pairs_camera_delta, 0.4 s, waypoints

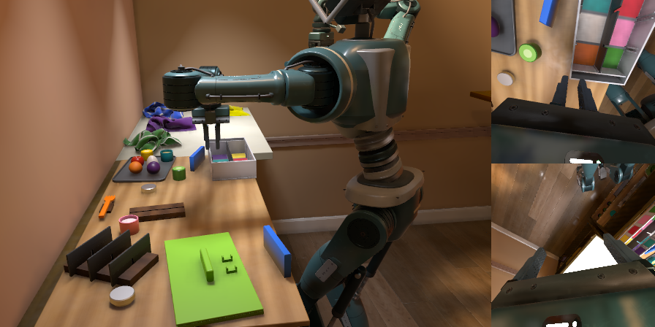R 273 -354 1565, 2 95 32, -59 27 -76, 110. L -102 -57 1324, 2 95 33, 100 -3 2, 20. Base. Camera 1332, -2 -95 -32

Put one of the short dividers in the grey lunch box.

R: position x=+0 y=+0 z=+0 | L: position x=-49 y=+46 z=-133 rotation rx=-0.1 ry=+6.0 rz=+2.2 | base forward=+0 left=+0 turn_left=+0.0
